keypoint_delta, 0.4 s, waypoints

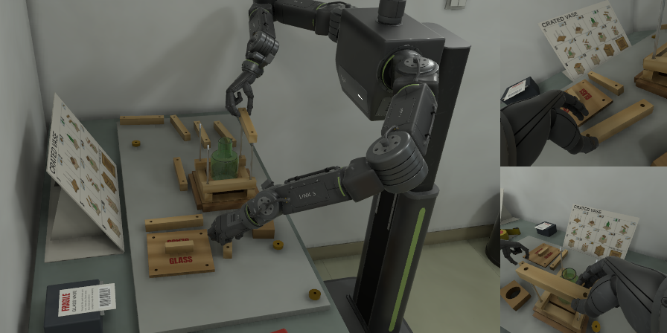R 14 704 1414, 22 86 -47, -96 12 -24, 17, tips 12 22 104, 21 52 105, 5 53 105, -8 36 47, -18 35 43. L -10 875 1075, -1 93 36, 100 0 4, 36, tips 12 -15 105, 20 -64 105, 6 -64 106, -8 -34 56, -18 -33 50. Base. Camera 1788, 3 53 85, 100 -5 0

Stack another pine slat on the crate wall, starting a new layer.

R500518500485501496514497504t503518495i498490496m500492496r500500500l501500500 L500500500496500500505500501t500500500l500500499 B500500500
